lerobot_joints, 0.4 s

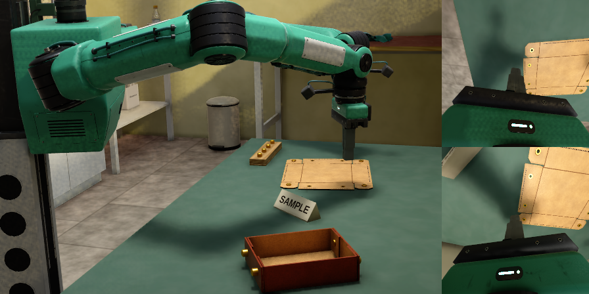R joints 109 31 -119 80 -70 75 34, 688 -218 88, -2 0 -100, -13 99 1, 0. L joints 94 11 -97 57 -83 87 21, 744 58 88, 0 1 -100, -41 -91 -1, 0. Torso joints 570. Base. Camera 419 -1655 503, -1 97 -26, 100 0 -4
{"right_j1.pos": 108.5, "right_j2.pos": 31.3, "right_j3.pos": -119.2, "right_j4.pos": 79.9, "right_j5.pos": -69.9, "right_j6.pos": 74.9, "right_j7.pos": 34.0, "right_grip.pos": 0, "left_j1.pos": 94.4, "left_j2.pos": 10.9, "left_j3.pos": -97.4, "left_j4.pos": 56.7, "left_j5.pos": -83.2, "left_j6.pos": 87.2, "left_j7.pos": 21.1, "left_grip.pos": 0, "t1.pos": 569.7, "forward.pos": 0.0, "left.pos": 0.0, "turn_left.pos": 0.0}

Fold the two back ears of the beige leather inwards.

{"right_j1.pos": 105.9, "right_j2.pos": 28.9, "right_j3.pos": -120.4, "right_j4.pos": 73.3, "right_j5.pos": -69.3, "right_j6.pos": 73.1, "right_j7.pos": 47.3, "right_grip.pos": 0, "left_j1.pos": 92.4, "left_j2.pos": 5.6, "left_j3.pos": -98.0, "left_j4.pos": 46.8, "left_j5.pos": -83.6, "left_j6.pos": 86.0, "left_j7.pos": 31.0, "left_grip.pos": 0, "t1.pos": 569.8, "forward.pos": 0.0, "left.pos": 0.1, "turn_left.pos": 0.0}
